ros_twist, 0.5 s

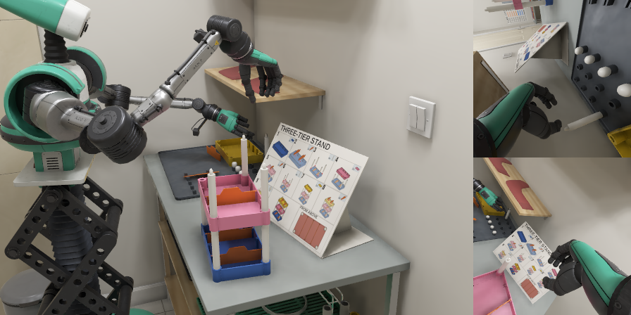R 552 -246 443, 12 10 -99, 75 64 16, 29, tips 15 25 124, 21 69 125, 4 69 125, -12 70 122, -28 72 109. L 618 320 162, 85 19 -50, -21 98 2, 32, tips 15 -24 124, 24 -70 125, 6 -71 125, -10 -40 66, -21 -39 60. Base. Camera 332 -1375 694, 13 93 -34, 99 -15 -4

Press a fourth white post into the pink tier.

right_twist: {linear: {x: 0.000, y: 0.000, z: 0.000}, angular: {x: 0.00, y: 0.00, z: 0.00}}
right_gripper: {position: 0.030}
right_thumb: {thumb_x: 0.000, thumb_y: 0.000, thumb_z: 0.000}
right_index: {index_x: 0.000, index_y: 0.000, index_z: 0.000}
right_middle: {middle_x: 0.000, middle_y: 0.000, middle_z: 0.000}
right_ring: {ring_x: 0.000, ring_y: 0.000, ring_z: 0.000}
right_little: {little_x: 0.000, little_y: 0.000, little_z: 0.000}
left_twist: {linear: {x: 0.046, y: 0.042, z: -0.042}, angular: {x: -0.01, y: -0.07, z: 0.07}}
left_gripper: {position: 0.032}
left_thumb: {thumb_x: 0.000, thumb_y: 0.000, thumb_z: 0.000}
left_index: {index_x: 0.000, index_y: 0.000, index_z: 0.000}
left_middle: {middle_x: 0.000, middle_y: 0.000, middle_z: 0.000}
left_ring: {ring_x: 0.000, ring_y: 0.000, ring_z: 0.000}
left_little: {little_x: 0.000, little_y: 0.000, little_z: 0.000}
cmd_vel: {linear: {x: 0.000, y: 0.000}, angular: {z: 0.000}}
